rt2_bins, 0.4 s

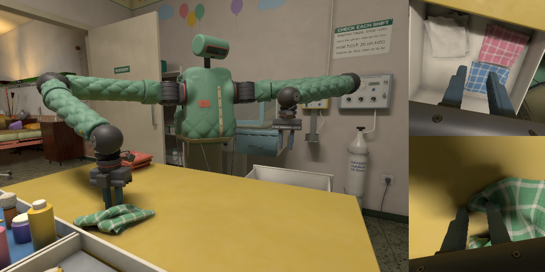R 691 -450 837, 0 1 -100, 38 93 1, 25. L 563 216 952, 6 -6 -100, -67 -74 0, 29. Base. Camera 1330 -298 1143, -97 20 -16, 21 98 -2

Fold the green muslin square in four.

0 128 128 125 128 128 128 212 128 128 128 128 128 128 189 128 128 128
